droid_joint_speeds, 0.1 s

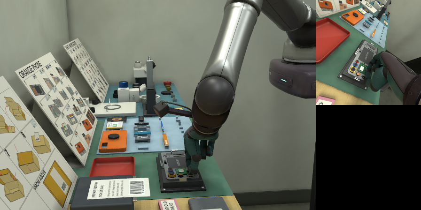R joints -41 69 16 63 140 -80 -19, 474 343 29, 9 3 -100, -1 -100 -3, 3, tips 17 33 106, 19 57 108, 6 44 71, -10 40 63, -21 39 57. Torso joints 720. Base. Camera 589 1148 406, -5 -97 -25, -100 6 -2

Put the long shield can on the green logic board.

[0.00, 0.03, 0.00, -0.05, -0.01, -0.01, -0.02, 0.99, 0.000, 0.000, 0.000, 0.000, 0.000, 0.000, 0.000, 0.000, 0.000, 0.000, 0.000, 0.000, 0.000, 0.000, 0.000, 0.000, 0.000, 0.000, 0.00]
